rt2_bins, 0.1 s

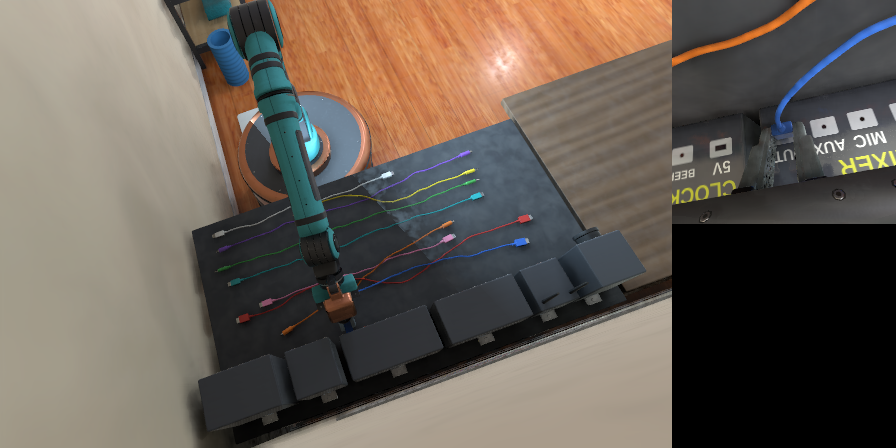R 836 249 50, 72 27 -65, -35 94 0, 19. Camera 1003 342 1133, -38 -11 -92, -3 99 -11

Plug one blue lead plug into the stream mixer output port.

0 129 129 128 128 128 128 255
